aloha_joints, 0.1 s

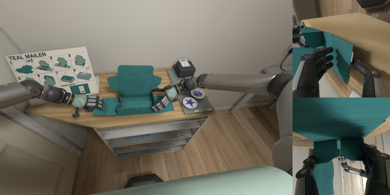R joints 84 50 -117 86 -10 45 -34, 564 -114 58, -2 90 -44, -100 -3 -1, 126, tips 0 -78 143, 23 60 147, 0 68 149, -23 67 149. L joints 93 58 -116 94 -33 31 44, 559 207 47, 7 -69 -72, 5 72 -69, 42, tips 0 31 145, 23 -29 146, 0 -29 146, -23 -29 146. Torso joints 727. Base. Head -8 50. Camera 132 -10 609, 63 -9 -77, -14 -99 0
[1.616, 1.016, -2.032, 1.640, -0.574, 0.546, 0.761, 0.33, 0.000, 0.031, 0.145, 0.023, -0.029, 0.146, 0.000, -0.029, 0.146, -0.023, -0.029, 0.146, 1.471, 0.869, -2.045, 1.510, -0.172, 0.793, -0.597, 1.00, 0.000, -0.078, 0.143, 0.023, 0.060, 0.147, 0.000, 0.068, 0.149, -0.023, 0.067, 0.149, 0.727, 0.000, 0.000, 0.000, -0.141, 0.871]

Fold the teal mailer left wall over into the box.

[1.619, 1.012, -2.021, 1.654, -0.579, 0.534, 0.775, 0.33, 0.000, 0.031, 0.145, 0.023, -0.029, 0.146, 0.000, -0.029, 0.146, -0.023, -0.029, 0.146, 1.503, 0.855, -2.068, 1.529, -0.210, 0.744, -0.604, 0.90, 0.000, -0.051, 0.151, 0.023, 0.047, 0.149, 0.000, 0.047, 0.153, -0.023, 0.050, 0.153, 0.727, 0.000, 0.000, 0.000, -0.140, 0.871]
